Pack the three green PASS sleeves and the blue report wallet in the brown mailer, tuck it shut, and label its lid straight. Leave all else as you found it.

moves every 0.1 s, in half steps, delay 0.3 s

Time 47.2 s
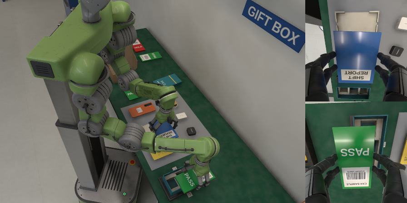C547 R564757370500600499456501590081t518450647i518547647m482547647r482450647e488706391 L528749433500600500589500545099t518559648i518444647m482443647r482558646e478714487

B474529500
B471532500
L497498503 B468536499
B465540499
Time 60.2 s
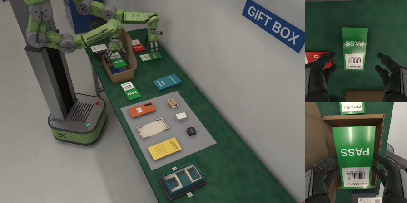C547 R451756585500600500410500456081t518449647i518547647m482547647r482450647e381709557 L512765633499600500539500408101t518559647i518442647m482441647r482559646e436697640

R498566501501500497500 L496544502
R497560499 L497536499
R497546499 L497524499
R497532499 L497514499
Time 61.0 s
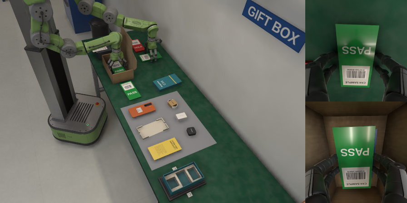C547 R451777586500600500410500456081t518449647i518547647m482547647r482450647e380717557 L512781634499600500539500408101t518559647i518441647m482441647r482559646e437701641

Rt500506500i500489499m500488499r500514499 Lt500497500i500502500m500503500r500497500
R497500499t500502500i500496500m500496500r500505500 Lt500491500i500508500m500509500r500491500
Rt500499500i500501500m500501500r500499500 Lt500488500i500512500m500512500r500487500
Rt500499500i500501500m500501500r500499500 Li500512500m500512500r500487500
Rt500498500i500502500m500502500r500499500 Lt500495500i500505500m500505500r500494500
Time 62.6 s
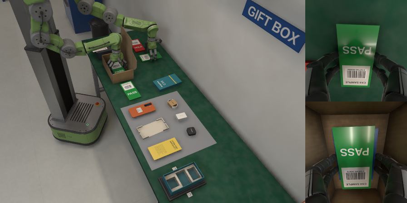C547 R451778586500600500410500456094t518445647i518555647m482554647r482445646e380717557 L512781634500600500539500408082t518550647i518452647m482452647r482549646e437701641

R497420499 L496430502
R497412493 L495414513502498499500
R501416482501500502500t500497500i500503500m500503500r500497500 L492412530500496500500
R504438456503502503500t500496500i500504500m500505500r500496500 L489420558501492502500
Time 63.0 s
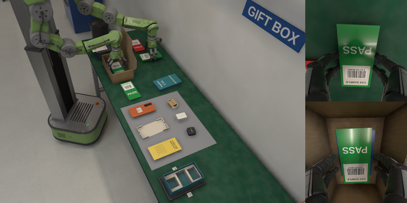C547 R451769586500600500410500456094t518445647i518555647m482554647r482445646e380714557 L512775635500600500539500408081t518551647i518453647m482453647r482550647e435700641

R510462431503504503500m500504500 L486432581502490504500
R519484408503504503500 L486440590502488504500
R527498395503504503500 L486446590502488504500
R533508390502504504500 L489460571502492504500
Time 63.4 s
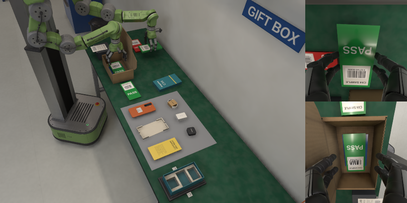C547 R452754580500600502410501457100t518442647i518558647m482558647r482442646e381708555 L510758644500600500543500410081t518551647i518453647m482453647r482550647e432696646

R541512391501504502500 L492472545503494503500
R547516395 L495484522
R551520400497500499500
R557522419494496496500
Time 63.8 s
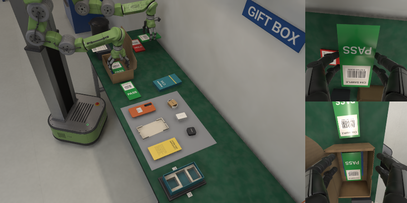C547 R459754557497600505408500460101t518442647i518558647m482559647r482441646e386706549 L508748661498600501549501413081t518551647i518453647m482453647r482550647e432692652

R560522439493490494500
R551516463493488494500
R536508483493490494500
R518502496
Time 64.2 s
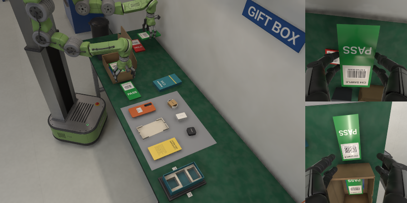C547 R472759538497600504409499458101t518442647i518559647m482559647r482441646e398705544 L507747662498600502550503413081t518551647i518453647m482453647r482550647e432691652

R504500500
hold
R498498501
hold
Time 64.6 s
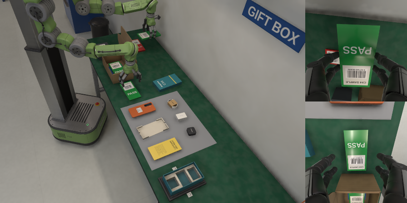C547 R479761535499600500412500453101t518442647i518559647m482559647r482441646e402705543 L507747662497600502550503413081t518551647i518453647m482453647r482550647e432691652

hold
L497496499
L497494497
hold
hold
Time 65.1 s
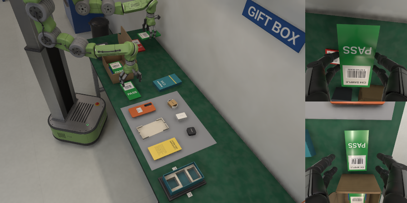C547 R479761535500600500412500453101t518442647i518559647m482559647r482441646e402705544 L507747662497600502550503414081t518551647i518453647m482453647r482550647e432691652

L497498499
hold
R497508499
R496522500
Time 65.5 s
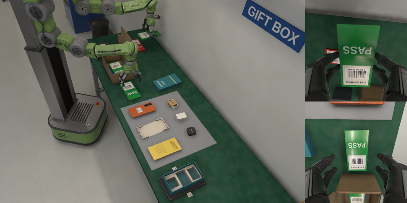C547 R479761535500600500412500453101t518442647i518559647m482559647r482441646e402705544 L507747662497600502550503414081t518551647i518453647m482453647r482550647e432691652

R495542498
R495560498
R495566498
R495562498
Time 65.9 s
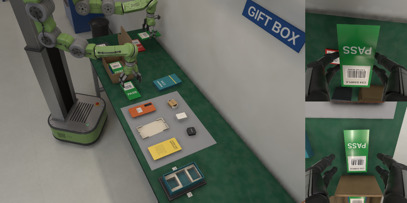C547 R479764535500600500412500453101t518442647i518559647m482559647r482441646e402706544 L507747662497600502550503414081t518551647i518453647m482453647r482550647e432691652

R497548497
R497530499
R498516501
hold
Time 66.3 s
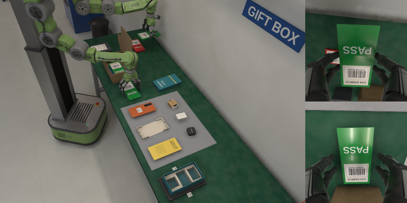C547 R478779534499600500412499453101t518442647i518559647m482559647r482441646e402711543 L507747662498600502550503414081t518551647i518453647m482453647r482550647e432691652

hold
Rt500504500i500497500m500498500r500503500
Rt500509500i500492500m500492500r500509500
Rt500512500i500488500m500488500r500513500
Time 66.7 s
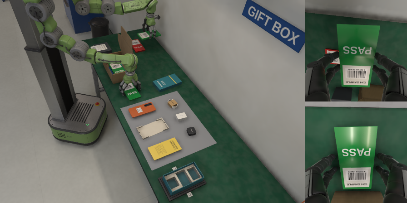C547 R478781534500600500412500453101t518442647i518559647m482559647r482441646e402712544 L507747662498600502550503414081t518551647i518453647m482453647r482550647e432691652

Ri500487500m500488500r500513500
Ri500494500m500489500r500506500
Rt500494500m500497500
Rt500498500i500491500m500492500r500510500
Rt500504500i500484500m500485500r500516500
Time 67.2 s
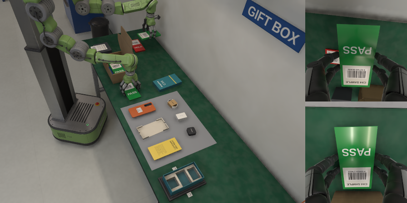C547 R479781534500600500412500453083t518451647i518551646m482551646r482452646e402712544 L507747662497600502550503414081t518551647i518453647m482453647r482550647e432691652

Rt500508500i500482500m500483500r500519499
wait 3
R497494499
R497484499
R497460499
R496438500
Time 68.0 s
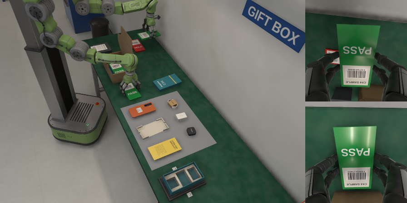C547 R478781534500600500412500453082t518451647i518548646m482548646r482451646e402712544 L507747662498600502550503414081t518551647i518453647m482453647r482550647e432691652

R490418502502504499500
R479410507505506502500
R463416521507510506500
R449430539508512507500
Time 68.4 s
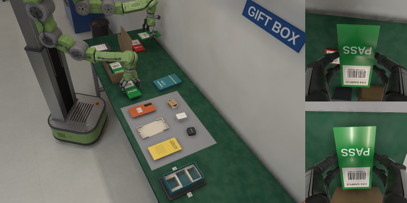C547 R478772534500600500411500454082t518450647i518548647m482548647r482451646e400709544 L507747662497600502550503414081t518551647i518453647m482453647r482550647e432691652

R442452562507510510500
R442468579505508511500
R443480592501508511500e467488528 Le504500500
R445488600497508508500e468492530 Le504502500
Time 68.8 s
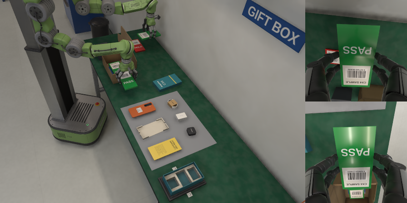C547 R469756541498600505408500460082t518450647i518548647m482548647r482451646e394705546 L507747662497600502550503414081t518551647i518453647m482453647r482550647e432691652

R449494605495504502500
R455498604495500498500
R462502601497494493500 Le503494501
R471504590498486490500
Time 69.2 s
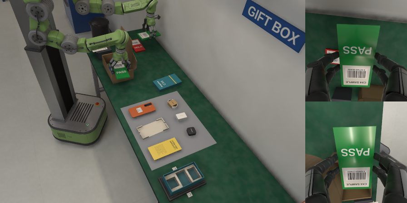C547 R459752558493600505406495465082t518450647i518548647m482548647r482451646e387704550 L507747662497600502550503414081t518551647i518453647m482453647r482550647e432691652

R481504568498486492500
R488502545500490496500
R492500521501494497500
hold
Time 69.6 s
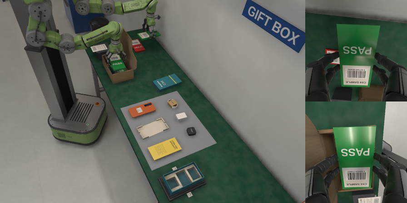C547 R451753580498600500408498461082t518450647i518548647m482548647r482451646e380708555 L507747662497600502550503413081t518551647i518453647m482453647r482550647e432691652

R497498499
hold
hold
R502500499
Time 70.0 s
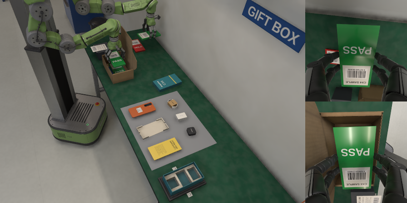C547 R449754586500600500410500456082t518450647i518548647m482548647r482451646e380709557 L507747662497600502550503414081t518551647i518453647m482453647r482550647e432691652

R504508500
R505526502
R505544502502500499500
R503558501
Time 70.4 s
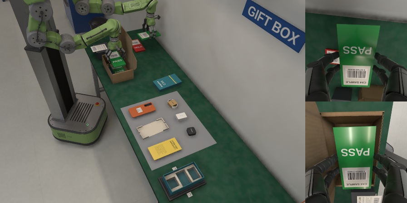C547 R450754586500600500410500456082t518450647i518548647m482548647r482451646e380709557 L507747662497600502550503414081t518551647i518453647m482453647r482550647e432691652

R500566500
R497558499
R497544499
R497528499
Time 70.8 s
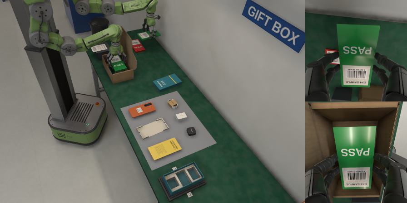C547 R451765587500600500410500456082t518450647i518548647m482548647r482451646e381713557 L507747662497600502550503414081t518551647i518453647m482453647r482550647e432691652

R497518499t500504500i500489500m500489500r500514500
Rt500501500i500496500m500496500r500505500
R497500497t500499500i500501500m500501500r500499500
Rt500499500i500501500m500501500r500499500
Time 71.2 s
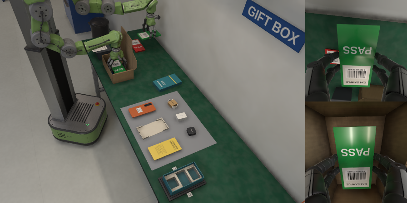C547 R451775587500600500410500456082t518450647i518548647m482548647r482451646e380717557 L507747662497600502550503414081t518551647i518453647m482453647r482550647e432691652

Rt500498500i500502500m500502500r500499500
Rt500498500i500502500m500503500r500498500
Rt500497500i500504500m500504500r500497500
Rt500498500r500497500
R497498499i500503500m500503500
Ri500502500
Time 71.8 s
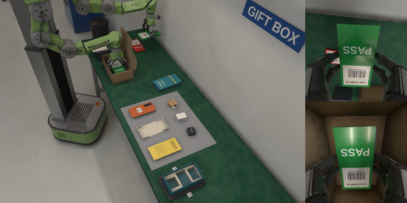C547 R451775587500600500410500456088t518447647i518551647m482551647r482448646e380717557 L507747662497600502550503414081t518551647i518453647m482453647r482550647e432691652

hold
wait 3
R497486499
R497470499
R497448499
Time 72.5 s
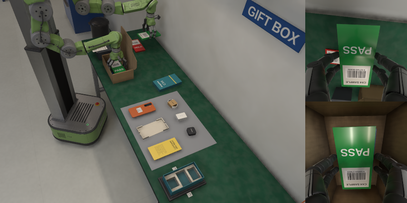C547 R451775587500600500410500456093t518446647i518554647m482554647r482446646e380717557 L507747662497600502550503414081t518551647i518453647m482453647r482550647e432691652

R498430496
R499420489500502500500
R500418480500504500500t500504500i500497500m500497500r500504501
R505424463501506497500t500509500i500492500m500492500r500510501
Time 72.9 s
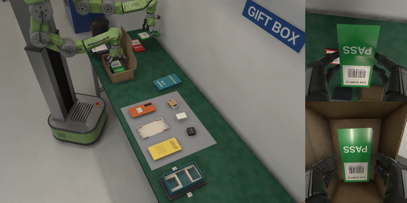C547 R451765586501600501410501456093t518446647i518554647m482555647r482445646e380714557 L507747662497600502550503414081t518551647i518453647m482453647r482550647e432691652

R511434442503508497500t500512500i500488500m500488500r500513500
R522444424504514498500i500488500m500488500r500511500
R532448417504518498500t500505500i500488500m500488500r500511500
R539454423504518500500t500503500i500488500m500488500r500512500
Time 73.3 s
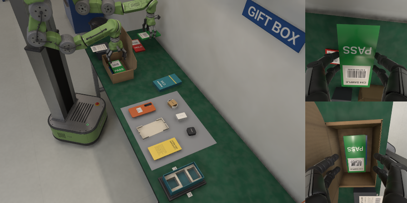C547 R453750581503600502409503459081t518452647i518549647m482549647r482452647e380709556 L507747662497600502550503414081t518551647i518453647m482453647r482550647e432691652

R542460433503518501500t500504500i500488500m500488500r500512500
R533468452501514502500t500509500i500488500m500488500r500512500
R520480471501508502500t500512500i500488500m500488500r500512500
R508490483500504500500t500512500i500493500m500490500r500506500
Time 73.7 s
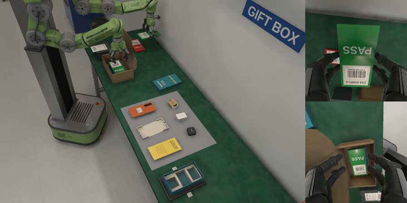C547 R462739563503600505404505473056t518460647i518533647m482533647r482468647e387701551 L507747662498600502550503414081t518551647i518453647m482453647r482550647e432691652

Rt500513500i500495500m500495500r500506500
R496498500t500503499i500496499m500497499r500504499
Rt500505498i500490497m500491497r500511497
Rt500502500i500499500m500499500r500501500
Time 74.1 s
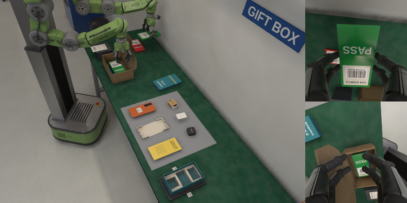C547 R465736559503600506403504477033t518473647i518522647m482521647r482478647e390699550 L507747662497600502550503414081t518551647i518453647m482453647r482550647e432691652

Rt500506499i500496499m500496499r500504499
Rt500508498i500492497m500492497r500508497 B499498503
Rt500499501i500501501m500501501r500498501 B496491510
Rt500498501i500505502m500505502r500494502 B492481520
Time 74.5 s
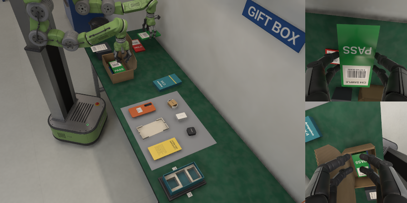C547 R465736559503600505403504477021t518480646i518517646m482517646r482484646e390699550 L507747662497600502550503414081t518551647i518453647m482453647r482550647e432691652

B488472531
B485463541
B482455549
B479448556
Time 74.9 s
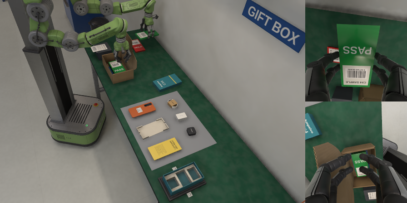C547 R463736560502600505404504472021t518481646i518518646m482518646r482482646e388699546 L500748665497600501555503417081t518551647i518453647m482453647r482550647e424691650

B478443562
B477440567
B477438568
B476438568
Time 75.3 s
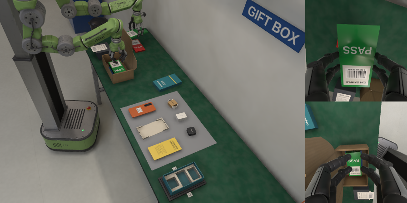C547 R456736558502600506410504456021t518481646i518519646m482519646r482481647e385699533 L474747668497600501568503427081t518551647i518453647m482453647r482550647e403691641

B477439567
B478442564
B479447558
B481454551
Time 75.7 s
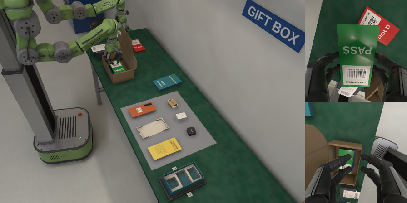C547 R449736555500600506421504439021t518481646i518519646m482519646r482481647e385699517 L444747667497600501582503442081t518551647i518453647m482453647r482550647e380691626

B484461544
B488469535
B491478524
B495488513
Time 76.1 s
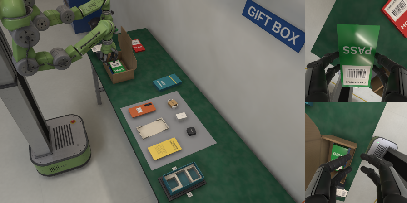C547 R443736552499600506432504427021t518481646i518519646m482519646r482481647e386699504 L421747661497600500590503456081t518551647i518453647m482453647r482550647e364691612

hold
hold
hold
hold
